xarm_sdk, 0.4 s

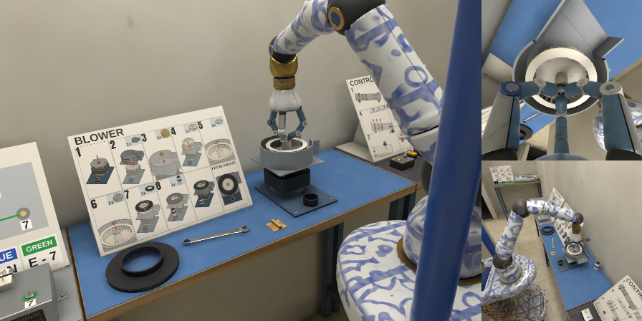R 540 94 987, -1 -1 -100, -92 -39 1, 11, tips 0 -14 132, 12 6 132, -12 6 132. Base. Camera -359 518 1351, 88 -28 -39, -33 -94 -7
arm.set_servo_cartesian([539.5, 93.7, 987.0, 179.2, -0.4, -66.9])
arm.set_gripper_position(67)
arm.move_thumb(0.0, -14.3, 132.0)
arm.move_index(11.5, 6.2, 131.9)
arm.move_middle(-12.1, 6.0, 132.3)
base.move(0.0, 0.0, 0.0)

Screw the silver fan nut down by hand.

arm.set_servo_cartesian([539.6, 93.7, 986.7, 179.2, -0.4, -63.8])
arm.set_gripper_position(99)
arm.move_thumb(0.0, -16.7, 132.1)
arm.move_index(14.8, 8.2, 131.9)
arm.move_middle(-14.1, 7.0, 132.3)
base.move(0.1, 0.1, 0.0)
